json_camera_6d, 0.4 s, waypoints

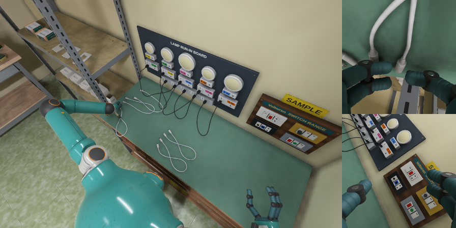R 352 310 684, 1 -87 49, 46 -43 -78, 79, tips 0 -48 146, 12 47 147, -12 48 147. L -417 -37 1273, -16 -2 99, -77 63 -11, 16, tips 0 16 128, 12 -17 130, -12 -17 130. Base. Camera 1024, -7 -55 -83
{"right": {"position": [0.352, 0.310, 0.684], "rotation": [-0.888, -0.235, -0.396, 0.460, -0.433, -0.775], "gripper": 0.079, "thumb": [0.000, -0.048, 0.146], "index": [0.012, 0.047, 0.147], "middle": [-0.012, 0.048, 0.147]}, "left": {"position": [-0.417, -0.037, 1.273], "rotation": [0.622, 0.774, 0.118, -0.767, 0.633, -0.109], "gripper": 0.016, "thumb": [0.000, 0.016, 0.128], "index": [0.012, -0.017, 0.130], "middle": [-0.012, -0.017, 0.130]}, "base": [0.000, 0.000, 0.000]}

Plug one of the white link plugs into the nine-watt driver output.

{"right": {"position": [0.351, 0.311, 0.684], "rotation": [-0.889, -0.232, -0.394, 0.457, -0.433, -0.777], "gripper": 0.080, "thumb": [0.000, -0.048, 0.146], "index": [0.012, 0.048, 0.147], "middle": [-0.012, 0.047, 0.146]}, "left": {"position": [-0.416, -0.034, 1.278], "rotation": [0.615, 0.780, 0.118, -0.773, 0.626, -0.108], "gripper": 0.018, "thumb": [0.000, 0.018, 0.130], "index": [0.012, -0.017, 0.131], "middle": [-0.012, -0.017, 0.131]}, "base": [0.000, 0.000, 0.000]}
